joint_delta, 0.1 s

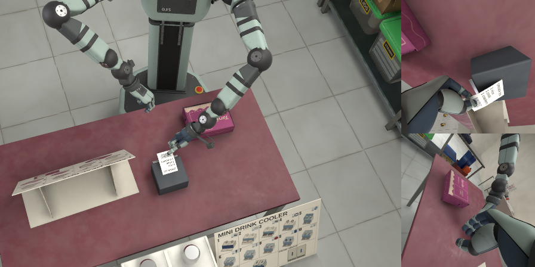R joints 111 44 43 123 18 10 -92, 418 -107 149, 8 -3 -100, 39 92 0, 17, tips 13 24 104, 18 54 105, 4 54 105, -11 56 103. L joints 83 22 59 75 9 -10 115, 602 -5 103, 66 -73 -17, 40 14 91, 0, tips 12 -36 104, 14 -44 105, 5 -37 56, -8 -34 50. Torso joints 818. Base. Camera 1374 -85 1876, -43 10 -90, 1 99 11

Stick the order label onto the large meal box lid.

R500500500501500500500499t500500500i500500500m500500500r499501500 L518505504505512490507501t501490496i502510496m500500498r500500498 B500500500
